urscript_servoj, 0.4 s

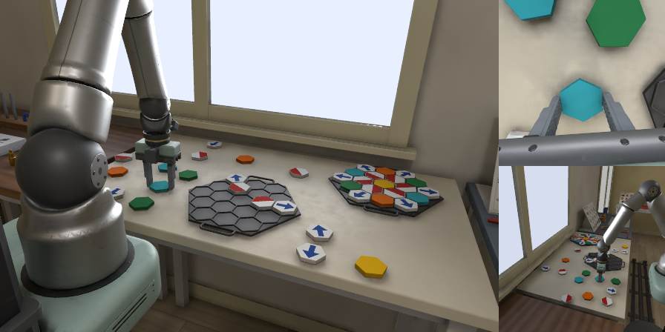R joints -16 32 2 122 -3 26 12, 445 131 857, 0 0 -100, 15 -99 0, 54. Torso joints 535. Base. Camera -302 -412 1295, 86 33 -39, 37 -93 3
servoj([-0.2784, 0.5607, 0.0414, 2.1255, -0.0538, 0.4612, 0.2134])
rq_move(130)
set_torso([0.535])
set_base([0.000, 0.000, 0.0000])

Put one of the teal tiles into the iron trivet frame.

servoj([-0.2710, 0.5217, 0.0421, 2.1313, -0.0491, 0.4934, 0.2117])
rq_move(151)
